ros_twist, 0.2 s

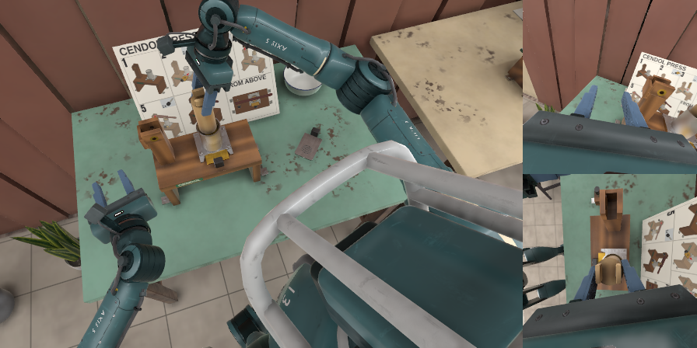R 559 -33 300, 1 34 -94, 100 -6 -1, 42. L 518 215 252, 98 -2 -20, -2 -100 0, 44. Base. Camera 110 106 848, 38 -24 -89, -55 -83 0

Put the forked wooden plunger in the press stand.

right_twist: {linear: {x: 0.001, y: 0.000, z: -0.114}, angular: {x: 0.00, y: 0.00, z: 0.00}}
right_gripper: {position: 0.032}
left_twist: {linear: {x: 0.000, y: 0.000, z: 0.000}, angular: {x: 0.00, y: 0.00, z: 0.00}}
left_gripper: {position: 0.044}
cmd_vel: {linear: {x: 0.000, y: 0.000}, angular: {z: 0.00}}
